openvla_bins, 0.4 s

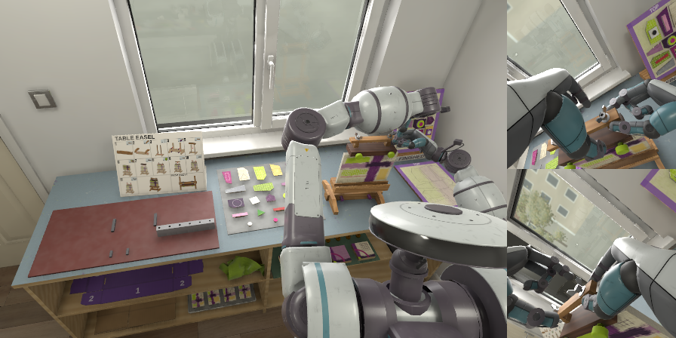R 595 -127 1289, -100 -1 4, 4 -69 73, 9, tips 22 38 152, 24 77 154, 9 56 78. L 558 -151 1240, -3 69 73, 17 72 -67, 49, tips 21 -11 153, 21 -105 155, 9 -54 92. Base. Camera 1112, 2 -75 -67

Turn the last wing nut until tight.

128 128 128 128 128 128 0 128 128 128 128 128 128 128 128 128 126 130 125 133 148 146 104 128 128 128 128 128 128 128 128 128 128 128 128
